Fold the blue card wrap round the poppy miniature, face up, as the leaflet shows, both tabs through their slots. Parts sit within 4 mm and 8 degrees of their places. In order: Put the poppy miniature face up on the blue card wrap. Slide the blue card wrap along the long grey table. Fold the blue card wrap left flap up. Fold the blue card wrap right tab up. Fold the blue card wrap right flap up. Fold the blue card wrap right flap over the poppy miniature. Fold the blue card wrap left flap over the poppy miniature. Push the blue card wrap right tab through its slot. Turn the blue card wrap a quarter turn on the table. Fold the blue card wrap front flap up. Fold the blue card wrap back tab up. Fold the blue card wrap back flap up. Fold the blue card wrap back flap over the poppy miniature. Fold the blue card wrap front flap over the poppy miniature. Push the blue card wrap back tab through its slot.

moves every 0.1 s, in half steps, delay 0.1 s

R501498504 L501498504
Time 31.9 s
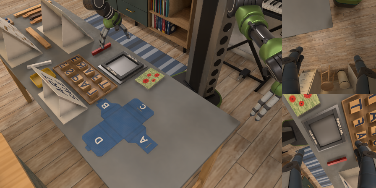C548 R467669495500600500410500456126t500425646i512574647m488574647e502588553 L613659373500600500590500544126t500575645i512426647m488426647e596601452

Rt500498499i500503499m500503499
Rt500490495i500510495m500510495
Rt500480488i500520488m500520488
Rt500476483i500525484m500525484
Rt500480485i500521485m500521485
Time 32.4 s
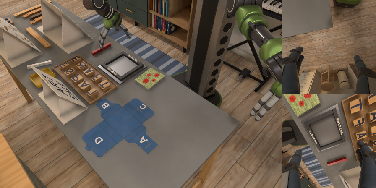C548 R466670495500600500410500456126t500417641i512582643m488582643e502588553 L613659373500600500590500544126t500575645i512426647m488426647e596601452

Ri500512491m500512491
hold
hold
R506500504t500501501i500499500m500499500 L494498502498500501500
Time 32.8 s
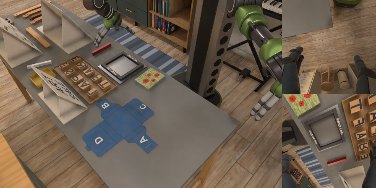C548 R467670495500600500410500456126t500397627i512602629m488602629e502588553 L613659373500600500590500544126t500575645i512426647m488426647e596601452

R531518507498502501500t500510507i500490506m500490506 L466504496491494504500
R558540511499504503500t500513509i500487508m500487508 L433512488483490505500
R586558517499506503500t500512508i500487508m500487508 L400518482475484508500
R601564522499508503500t500511508i500489508m500489508 L382522480471482509500
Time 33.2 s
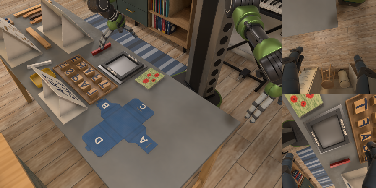C548 R472674496499600500410499457126t500406634i512592635m488592635e506592555 L606661371498600494588504547126t500575645i512426647m488426647e595602453

R611564529497508503500t500503502i500497502m500497502 L373522484470478512500
R612560537497508503500t500511506i500492504m500492504 L369520490472476516500
R614552547499508503500t500503501i500497501m500497501 L368518499472474517500
R614546554498510501500t500511506i500491505m500491505 L367518506475472519500
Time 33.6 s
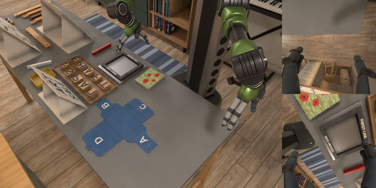C548 R491685501497600499408497462126t500416639i512584640m488584640e519605565 L584665368494597476580519556126t500575645i512426647m488426647e588604456

R614540560497510499500t500499500i500500501m500500501 L368516514477470518500
R611534568497508499500t500504502i500498501m500498501 L369516522480470519500
R609526575499508498500t500496498i500503499m500503499 L371516532482468520500
R607518580499508498500 L372516540485466521500
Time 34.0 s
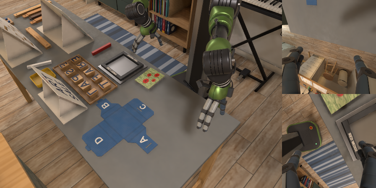C548 R511692511497600499406496467126t500420642i512580642m488580642e532615580 L560668369490592462566535566126t500575645i512426647m488426647e581606461

R602510584501508497500 L374516550489464522500
R600502589501508497500 L377516559491462521500
R595496593500508496500t500499500 L384516570495462519500
R591490595500508496500 L392518580499462520500
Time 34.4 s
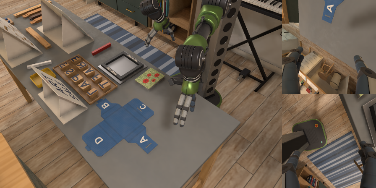C548 R529694526497600499404497472126t500417640i512583642m488583642e542620598 L538671378489587453545547576126t500575645i512426647m488426647e575608467

R578486587500508496500 L397516588503462518500
R561484573 L404516594507460517500
R537490545501504497500 L409518601510460515500
L417520604511460513500
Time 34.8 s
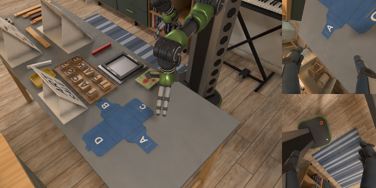C548 R541691540499600499403499476126t500416640i512583642m488583642e549620616 L520674393492587452521549585126t500575645i512426647m488426647e571610474

R505498507 L426520611514462509500
L434520616516462509500
L441516622518464508500
L446514625519464505500
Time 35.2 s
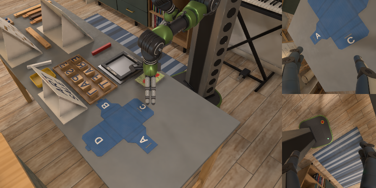C548 R543691541500600500403500476126t500416640i512583642m488583642e550620619 L507678412497591458498542591126t500575645i512426647m488426647e569612481

L456514627522466502500
L461512625523468499500
L470512613523472497500
L477508595518476497500
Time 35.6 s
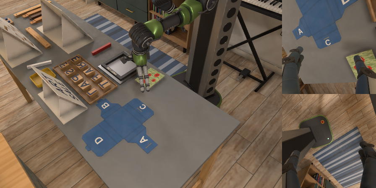C548 R543691542500600500403500476126t500416640i512583642m488583642e550620619 L499681434504595470478530593126t500575645i512426647m488426647e568614487

L488504561513484499500
hold
L499500509
hold
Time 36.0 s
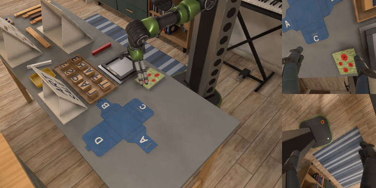C548 R543691541500600500403500476126t500416640i512583642m488583642e550620619 L496682444508597477470524592126t500575645i512426647m488426647e568614490

hold
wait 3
R503500503 L503496503
hold
hold
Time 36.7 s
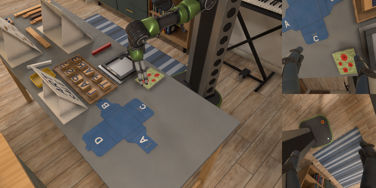C548 R543691542500600500403500476126t500416640i512583642m488583642e550620619 L496682444507597477470524592126t500575645i512426647m488426647e568614490

hold
hold
B505500505
B513501513
B522501523
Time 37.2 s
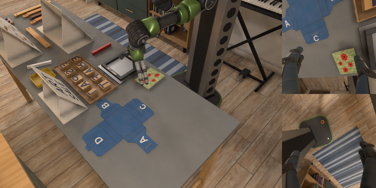C548 R543691541500600500403500476126t500416640i512583642m488583642e549620618 L497682444507597477470524592126t500575645i512426647m488426647e568614489

B530501532
B538502540
B544503547
B549504552
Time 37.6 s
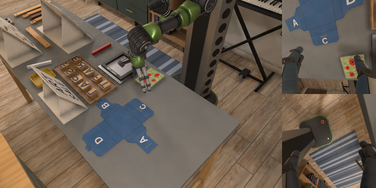C548 R535691531500600500406500467126t500416640i512583642m488583642e534620608 L498681430509597478461524589126t500575645i512426647m488426647e564614482

B553505556
B556505559
B557505561
B557505561
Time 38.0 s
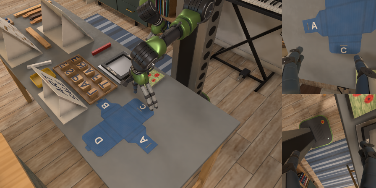C548 R522691510500600500413500452126t500416640i512583642m488583642e508620586 L502682404513597480447524581126t500575645i512426647m488426647e560614466

B555505559
B551504555
R503498503 L503498503 B546503549
B541502543
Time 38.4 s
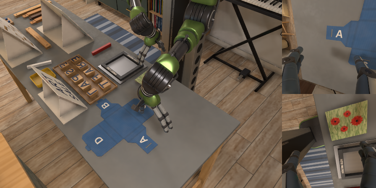C548 R513691486500600500423500437126t500416640i512583642m488583642e486620559 L512682378517597483433524571126t500575645i512426647m488426647e558614450

B534502536
B526502528
B517501519
B508500509
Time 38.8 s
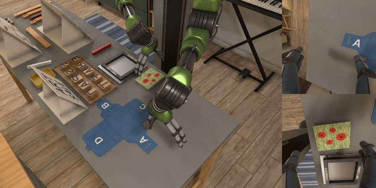C548 R509691470500600500430500428126t500416640i512583642m488583642e475620540 L521682362518597485426524563126t500575645i512426647m488426647e558614440

hold
hold
hold
hold
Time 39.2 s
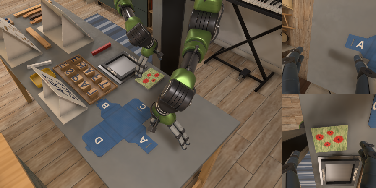C548 R509691468500600500431500427126t500416640i512583642m488583642e473620537 L523682361518597485425524561126t500575645i512426647m488426647e559615439

hold
hold
hold
hold
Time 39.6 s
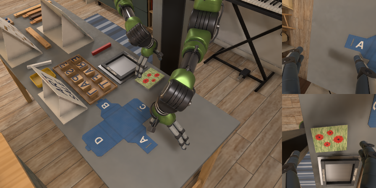C548 R509691468500600500431500427126t500416640i512583642m488583642e473620537 L523682361519597485425524562126t500575645i512426647m488426647e558614438

R504526499
R508554493
R507574491
R506570493
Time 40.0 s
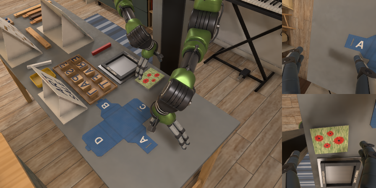C548 R510695467500600500431500427126t500416640i512583642m488583642e474620535 L523682361519597485425524561126t500575645i512426647m488426647e558614438

R504548499
hold
hold
hold
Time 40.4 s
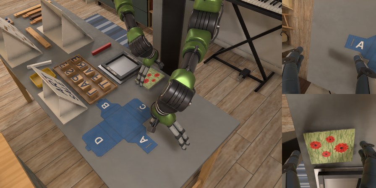C548 R510705466500600500431500427126t500416640i512583642m488583642e475620531 L523682361519597485425524562126t500575645i512426647m488426647e558614438

hold
R498500501
R499504498
R499508498
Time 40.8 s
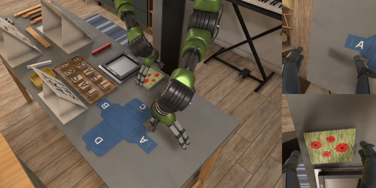C548 R510705466500600500431500427126t500416640i512583642m488583642e475620532 L523682361519597485425524561126t500575645i512426647m488426647e558614438

R500510500
R498512501
R499512503
R501510502
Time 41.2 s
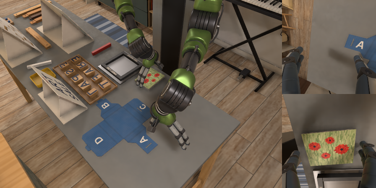C548 R510706466500600500431500427126t500416640i512583642m488583642e475620531 L523682361519597485425524561126t500575645i512426647m488426647e558614438

R501510502
R501510502
R501510502
R501510502
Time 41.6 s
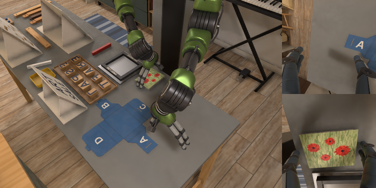C548 R510708466500600500431500427126t500416640i512583642m488583642e475620530 L523682361519597485425524561126t500575645i512426647m488426647e558614438

R501510502
R501512502
R499498503
hold
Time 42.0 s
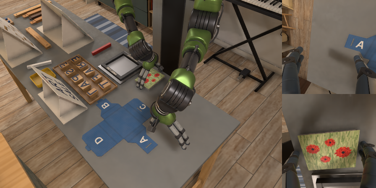C548 R510710466500600500431500427126t500415640i512583641m488583641e475620529 L523682361519597485425524561126t500575645i512426647m488426647e558614438

Rm500499500
R501500502t500501500
hold
hold
